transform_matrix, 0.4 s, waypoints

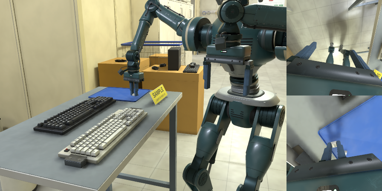R 215 -508 33, 0 0 -100, 12 -99 0, 17. L 489 170 228, 0 0 -100, 0 -100 0, 110. Base. Camera 1171 509 419, -68 -68 -28, -70 72 -3
right matrix: 0.992 0.124 0.005 0.215 0.124 -0.992 -0.001 -0.508 0.005 0.002 -1.000 0.033; gripper: 0.017
left matrix: 1.000 0.002 0.000 0.489 0.002 -1.000 0.000 0.170 0.000 0.000 -1.000 0.228; gripper: 0.110
base: 0.000 0.000 0.000

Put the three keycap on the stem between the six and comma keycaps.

right matrix: 0.811 0.584 0.001 0.269 0.584 -0.811 0.006 -0.451 0.004 -0.004 -1.000 0.055; gripper: 0.014
